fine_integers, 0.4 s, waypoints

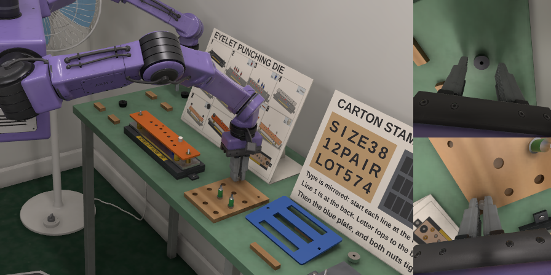R 601 -156 29, 0 0 -100, -100 -8 0, 11. L 593 374 39, 0 0 -100, 98 -18 0, 46. Base. Camera 80 -1436 902, 28 83 -49, 96 -27 8
60056,-15604,2852,23061,-21301,44,1071,59312,37391,3896,24122,20120,5,4645,0,0,0

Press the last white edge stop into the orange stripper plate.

59934,-15446,6134,23068,-21293,41,570,59311,37395,3891,24121,20120,5,4645,-15,0,3
